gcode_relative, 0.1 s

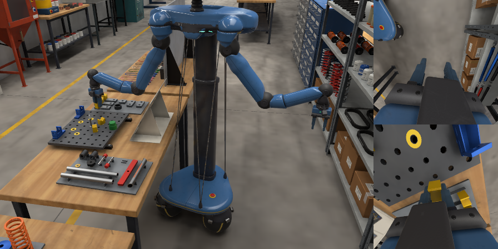R 185 -690 91, -1 0 -100, -6 -100 0, 28. L 37 745 147, 0 1 -100, 0 100 1, 47. Base. Camera 1751 736 1028, -79 -37 -48, -42 91 -2

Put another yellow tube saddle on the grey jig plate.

T1 G91 G1 X22.6 Y4.1 Z0.1 A-0.2 B-0.4 C-1.8 S16.6
